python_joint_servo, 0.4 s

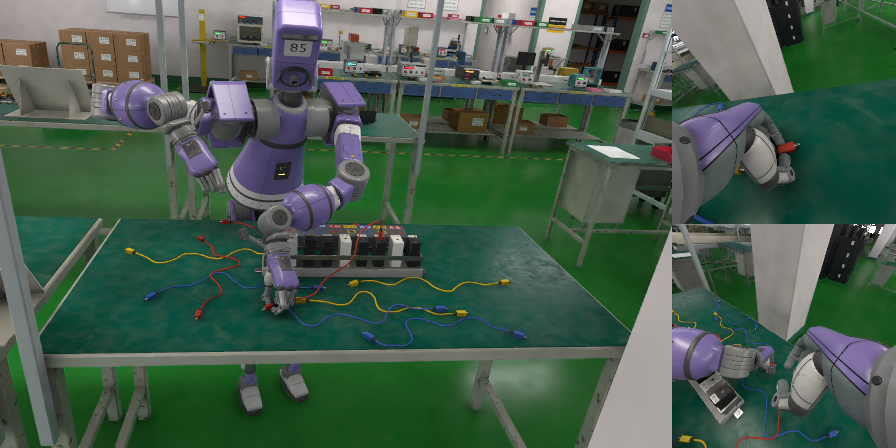R joints 71 102 -31 124 110 -58 34, 403 -298 265, -11 42 -90, 99 3 -11, 9, tips 18 30 106, 18 64 108, 6 43 74, -10 40 66. L joints 94 -13 -91 60 29 -69 99, 553 -218 -3, 4 -24 -97, -99 -16 0, 4, tips 17 -33 107, 18 -61 108, 6 -43 74, -10 -40 66. Torso joints 412. Base. Camera 1518 -576 692, -81 43 -40, 44 89 7
right.servo_j([1.242, 1.779, -0.538, 2.156, 1.922, -1.014, 0.591])
right.gripper.move(0.009)
right.move_thumb(0.018, 0.030, 0.106)
right.move_index(0.018, 0.064, 0.108)
right.move_middle(0.006, 0.043, 0.074)
right.move_ring(-0.010, 0.040, 0.066)
left.servo_j([1.633, -0.229, -1.588, 1.046, 0.508, -1.209, 1.722])
left.gripper.move(0.004)
left.move_thumb(0.017, -0.033, 0.107)
left.move_index(0.018, -0.061, 0.108)
left.move_middle(0.006, -0.043, 0.074)
left.move_ring(-0.010, -0.040, 0.066)
torso.move(0.412)
base.move(0.000, 0.000, 0.000)

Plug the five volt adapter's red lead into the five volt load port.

right.move_thumb(0.018, 0.029, 0.106)
right.move_index(0.017, 0.064, 0.108)
right.move_middle(0.006, 0.044, 0.073)
right.move_ring(-0.010, 0.041, 0.066)
left.gripper.move(0.000)
left.move_thumb(0.018, -0.043, 0.102)
left.move_index(0.020, -0.048, 0.103)
left.move_middle(0.006, -0.043, 0.072)
left.move_ring(-0.010, -0.040, 0.063)
